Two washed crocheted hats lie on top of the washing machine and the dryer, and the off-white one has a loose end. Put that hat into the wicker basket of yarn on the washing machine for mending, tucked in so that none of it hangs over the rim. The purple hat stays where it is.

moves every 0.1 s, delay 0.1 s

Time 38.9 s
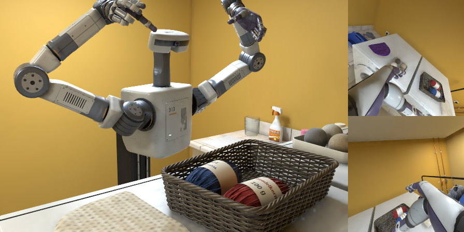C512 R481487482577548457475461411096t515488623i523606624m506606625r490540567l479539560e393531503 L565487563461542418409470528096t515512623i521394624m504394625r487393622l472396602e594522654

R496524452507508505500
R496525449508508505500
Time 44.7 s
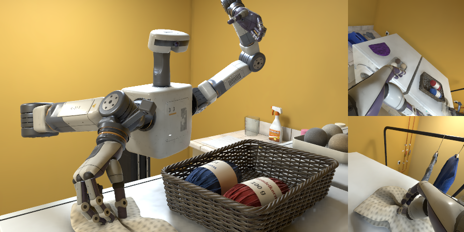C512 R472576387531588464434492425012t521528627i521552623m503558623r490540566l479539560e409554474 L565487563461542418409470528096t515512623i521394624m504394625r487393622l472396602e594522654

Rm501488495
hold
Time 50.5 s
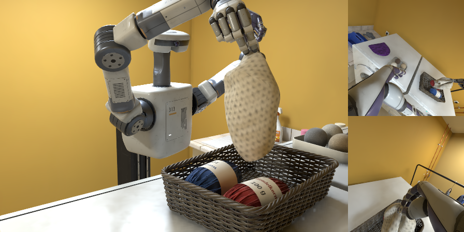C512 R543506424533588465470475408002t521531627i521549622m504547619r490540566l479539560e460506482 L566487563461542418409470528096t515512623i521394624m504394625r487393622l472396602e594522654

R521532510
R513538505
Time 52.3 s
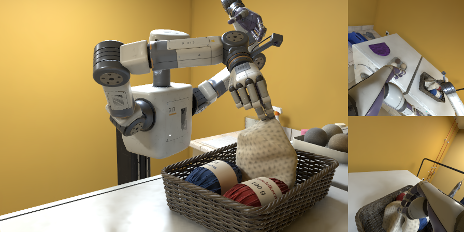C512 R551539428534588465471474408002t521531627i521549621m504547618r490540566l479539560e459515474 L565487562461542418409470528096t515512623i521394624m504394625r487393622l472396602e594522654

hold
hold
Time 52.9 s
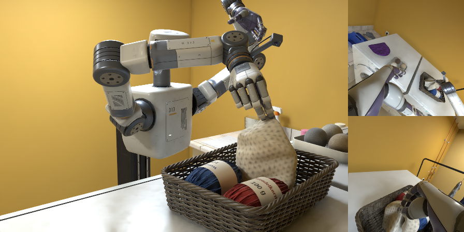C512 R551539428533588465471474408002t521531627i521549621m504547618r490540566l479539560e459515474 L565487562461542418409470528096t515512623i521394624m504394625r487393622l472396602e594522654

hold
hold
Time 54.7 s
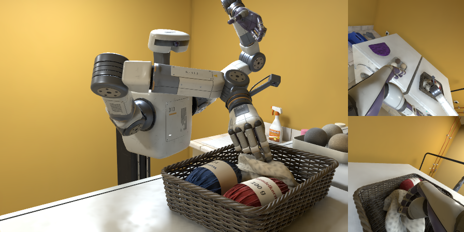C512 R552566428534587465471474408002t521531627i521549621m504547618r490540566l479539560e460523468 L565487562461542418409470528096t515512623i521394624m504394625r487393622l472396602e594522654

hold
hold
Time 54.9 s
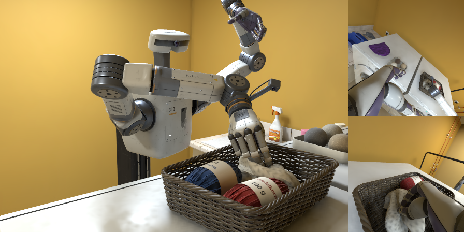C512 R551567428534588465471474408001t521531627i521549621m504547618r490540566l479539560e460523468 L565487562461542418409470528096t515512623i521394624m504394625r487393622l472396602e594522654

R500501500
hold
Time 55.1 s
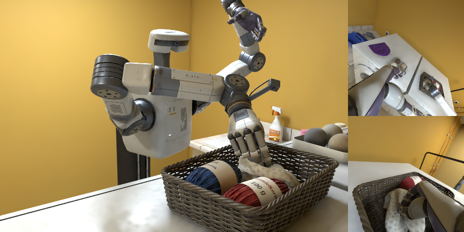C512 R551567429534588465471474408001t521531627i521549621m504547618r490540566l479539560e460524468 L565487563461542418409470528096t515512623i521394624m504394625r487393622l472396602e594522654

hold
hold
hold
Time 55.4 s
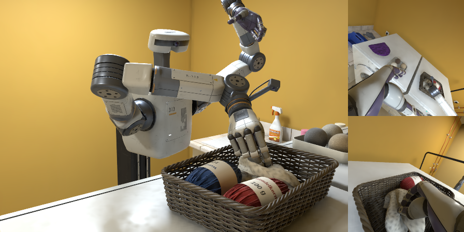C512 R551567428534588465471474408001t521531627i521549621m504547618r490540566l479539560e460524468 L565487563461542418409470528096t515512623i521394624m504394625r487393622l472396602e594522654

R500499500t492494497i504522504m502525508
R500498500t491480496i504539503m503542507
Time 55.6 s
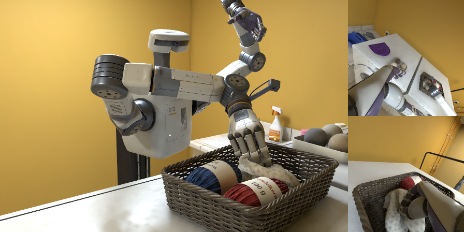C512 R551567429533588465471474408006t520532626i521553623m504552621r490540566l479539560e460524468 L565487563461542418409470528096t515512623i521394624m504394625r487393622l472396602e594522654

R500497500t491463495i504551499m506550503
R500497500t495454495i500538498m504544497
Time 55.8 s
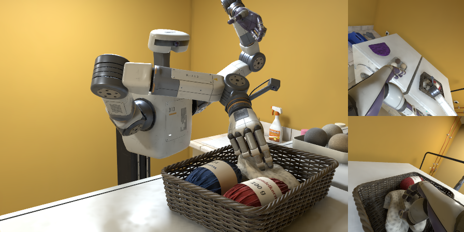C512 R551566429533588465471474408075t512504623i525596624m509594625r490540566l479539560e459523468 L565487563461542418409470528096t515512623i521394624m504394625r487393622l472396602e594522654

R500494500t499465495i499517500m500523499
R500491500t503489499m497506500
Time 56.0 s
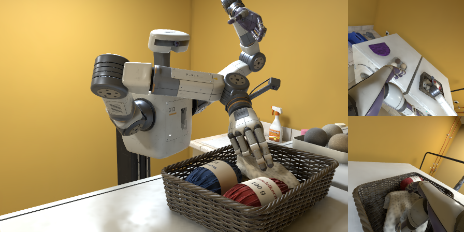C512 R551566428533588465471475408096t511484621i524607624m509610624r490540566l479539560e459523468 L565487562461542418409470528096t515512623i521394624m504394625r487393622l472396602e594522654

R500484501t504503502i499499501
R499477502m499497501
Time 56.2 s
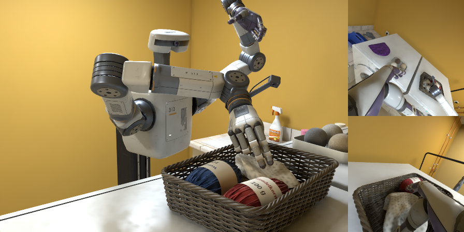C512 R551563429533588465471474408096t514484622i524605624m507608625r490540566l479539560e459522469 L565487562461542418409470528096t515512623i521394624m504394625r487393622l472396602e594522654

R496468505
R493463508t500502501e493491506
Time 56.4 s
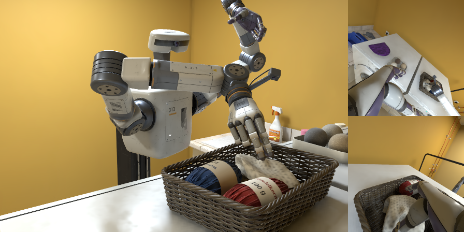C512 R551557429534588465471474408096t515487623i523604625m507607625r490540566l479539560e458520470 L565487562461542418409470528096t515512623i521394624m504394625r487393622l472396602e594522654

R490459513
R486459516
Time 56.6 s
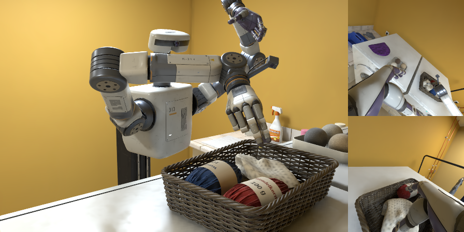C512 R548547432534588465471474408096t515488623i523604625m507607625r490540566l479539560e457518471 L565487562461542418409470528096t515512623i521394624m504394625r487393622l472396602e594521654

R481459523
R477461527
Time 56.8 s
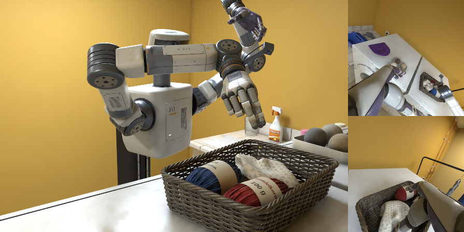C512 R546541436534588465471474408096t515488623i523604625m507607625r490540566l479539560e454515474 L565487562461542418409470528096t515512623i521394624m504394625r487393622l472396602e594521654

R477466528
R479472526
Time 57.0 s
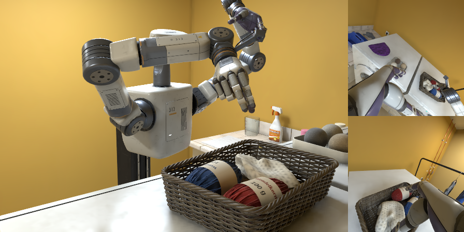C512 R541533442534587465471474408096t515488623i523604625m507607625r490540566l479539560e450513476 L565487563461542418409470528096t515512623i521394624m504394625r487393622l472396602e594522654

R484481520
R489487514
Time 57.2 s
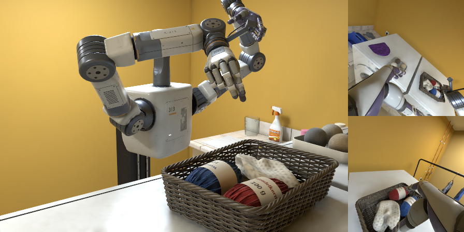C512 R537529446534587465471474408096t515488623i523604625m507607625r490540566l479539560e447512478 L565487563461542418409470528096t515512623i521394624m504394625r487393622l472396602e594522654

R495494506
hold
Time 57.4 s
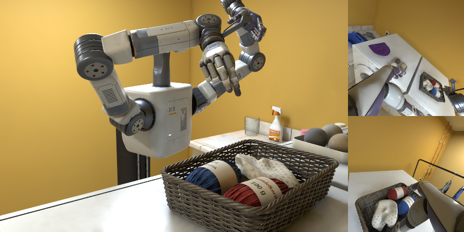C512 R536527448534587465471474408096t515488623i523604625m507607625r490540566l479539560e446511478 L565487563461542418409470528096t515512623i521394624m504394625r487393622l472396602e594521654

R500500500
hold
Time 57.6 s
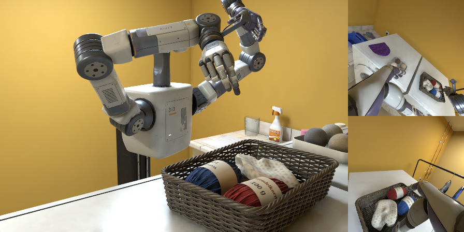C512 R536527448534588465471474408096t515488623i523604625m507607625r490540566l479539560e446511478 L565487562461542418409470528096t515512623i521394624m504394625r487393622l472396602e594521654

hold
hold
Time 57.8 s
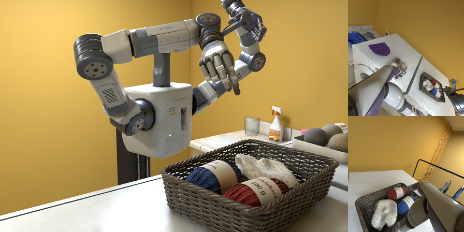C512 R536527448533588465471474408096t515488623i523604625m507607625r490540566l479539560e446511479 L565487562461542418409470528096t515512623i521394624m504394625r487393622l472396602e594521654

hold
hold
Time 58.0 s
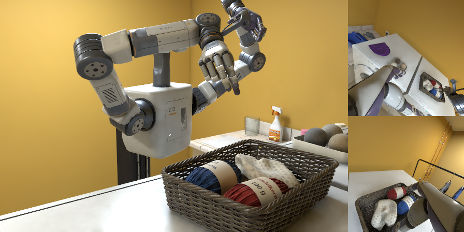C512 R535527448534588465471474408096t515488623i523604625m507607625r490540566l479539560e446511479 L565487563461542418409470528096t515512623i521394624m504394625r487393622l472396602e594521654

hold
hold
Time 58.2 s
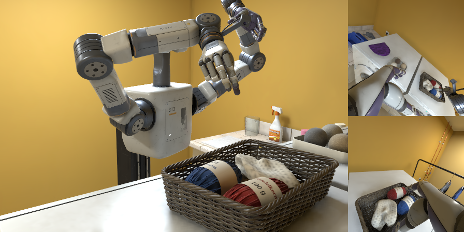C512 R536527448533588465471474408096t515488623i523604625m507607625r490540566l479539560e446511479 L565487563461542418409470528096t515512623i521394624m504394625r487393622l472396602e594521654

hold
hold
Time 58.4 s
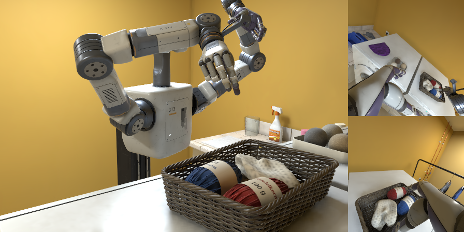C512 R536527448533588465471474408096t515488623i523604625m507607625r490540566l479539560e446511479 L565487562461542418409470528096t515512623i521394624m504394625r487393622l472396602e594521654

done
